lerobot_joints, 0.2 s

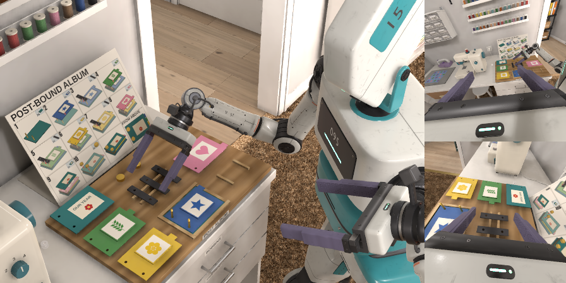R joints 10 18 22 99 -120 82 -52, 542 -310 83, 63 53 -57, 64 -77 0, 112. L joints 26 64 51 141 -60 90 15, 296 230 481, 66 -66 -37, -72 -69 -6, 128. Torso joints 363. Base. Camera 609 899 1279, -15 -73 -66, -98 21 -1
{"right_j1.pos": 9.7, "right_j2.pos": 18.5, "right_j3.pos": 22.3, "right_j4.pos": 99.0, "right_j5.pos": -120.1, "right_j6.pos": 82.2, "right_j7.pos": -52.2, "right_grip.pos": 87, "left_j1.pos": 26.1, "left_j2.pos": 63.9, "left_j3.pos": 50.8, "left_j4.pos": 140.5, "left_j5.pos": -60.1, "left_j6.pos": 89.9, "left_j7.pos": 15.4, "left_grip.pos": 100, "t1.pos": 363.3, "forward.pos": 0.0, "left.pos": 0.0, "turn_left.pos": 0.0}

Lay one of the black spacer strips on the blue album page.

{"right_j1.pos": 10.2, "right_j2.pos": 17.9, "right_j3.pos": 21.4, "right_j4.pos": 97.6, "right_j5.pos": -120.8, "right_j6.pos": 81.0, "right_j7.pos": -52.9, "right_grip.pos": 87, "left_j1.pos": 26.1, "left_j2.pos": 63.9, "left_j3.pos": 50.7, "left_j4.pos": 140.5, "left_j5.pos": -60.1, "left_j6.pos": 89.8, "left_j7.pos": 15.4, "left_grip.pos": 100, "t1.pos": 363.3, "forward.pos": -0.1, "left.pos": 0.0, "turn_left.pos": 0.0}
